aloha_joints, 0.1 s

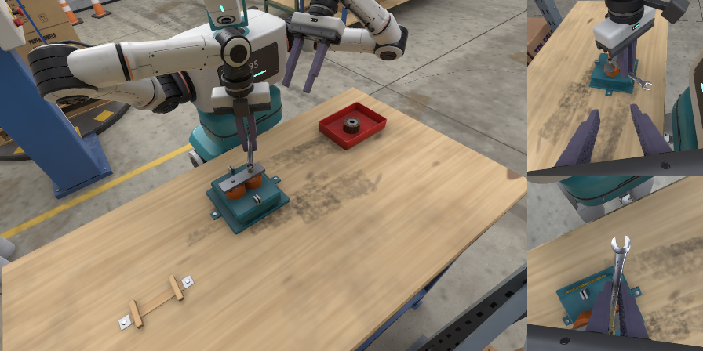R joints 139 38 -108 125 -51 82 114, 300 -132 987, 0 -1 -100, 58 81 0, 13. L joints 83 35 -31 133 -73 96 27, 296 40 1087, 18 -63 -75, -96 -28 0, 52. Torso joints 263. Camera 805 -408 1488, -58 35 -74, 60 79 -10
[1.452, 0.614, -0.544, 2.319, -1.276, 1.673, 0.469, 0.41, 2.431, 0.670, -1.889, 2.189, -0.889, 1.430, 1.981, 0.10, 0.263]

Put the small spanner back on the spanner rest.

[1.451, 0.614, -0.544, 2.320, -1.276, 1.673, 0.469, 0.41, 2.435, 0.670, -1.885, 2.184, -0.883, 1.436, 1.979, 0.00, 0.263]
